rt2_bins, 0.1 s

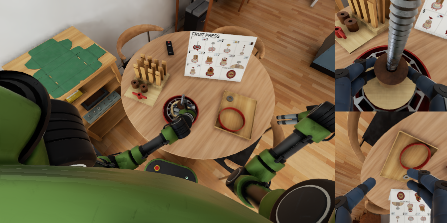R 491 -440 1000, 30 12 -95, -38 93 0, 55, tips 0 -36 145, 12 36 147, -12 35 147. L 489 51 865, 67 39 -63, 51 -86 0, 45, tips 0 31 144, 12 -32 146, -12 -31 146. Base. Camera 91 17 1619, 41 12 -90, 29 -96 0

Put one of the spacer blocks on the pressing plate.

0 128 128 128 128 128 128 144 128 128 128 128 128 128 128 128 128 128 128 128 128 128 128 195 128 128 128 128 128 128 128 128 128 128 128 128
